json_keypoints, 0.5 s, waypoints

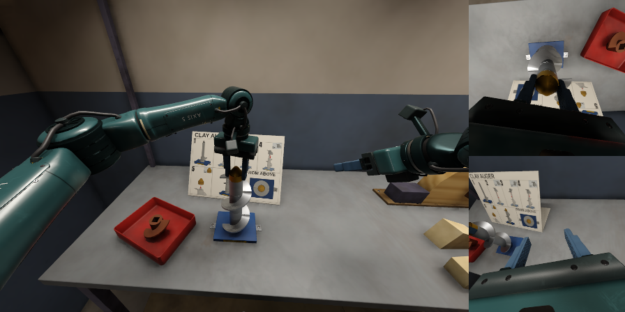R 476 -283 1186, 73 27 -64, 34 -94 0, 68. L 498 19 1130, 1 0 -100, 30 96 0, 41. Base. Camera 120 5 1410, 87 4 -50, 5 -100 0
{"right": {"points": [389.0, -315.0, 1262.3, 461.1, -242.0, 1186.3, 490.9, -324.3, 1185.9]}, "left": {"points": [497.3, 18.8, 1250.2, 507.4, 47.6, 1130.3, 489.5, -10.3, 1130.2]}, "base": [0.0, 0.0, 0.000]}

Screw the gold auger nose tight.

{"right": {"points": [389.1, -315.1, 1262.3, 461.2, -242.0, 1186.3, 491.0, -324.3, 1185.8]}, "left": {"points": [496.6, 17.4, 1250.2, 511.9, 58.9, 1130.7, 483.4, -22.0, 1129.8]}, "base": [-0.1, 0.0, 0.000]}
